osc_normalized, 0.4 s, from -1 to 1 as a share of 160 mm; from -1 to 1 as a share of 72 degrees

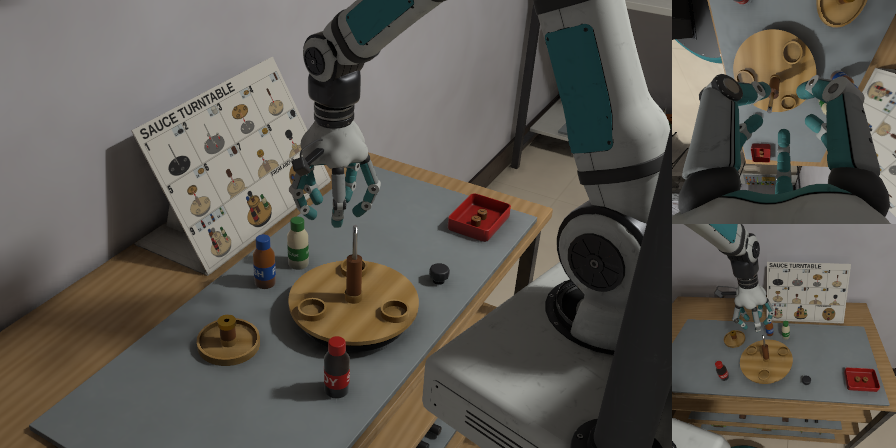R 534 -5 246, 0 0 -100, 80 -60 0, 59, tips 0 -38 147, 35 -11 147, 22 30 147, -22 30 147, -35 -12 147. Base. Camera -256 758 931, 60 -58 -55, -70 -72 0

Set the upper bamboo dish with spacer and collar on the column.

[0.186, 0.423, -0.339, -0.001, 0.001, 0.210, -0.19, 0.000, -0.090, -0.001, 0.089, -0.032, 0.001, 0.050, 0.070, 0.001, -0.049, 0.070, -0.001, -0.089, -0.032, 0.001, 0.000, 0.000, 0.000]
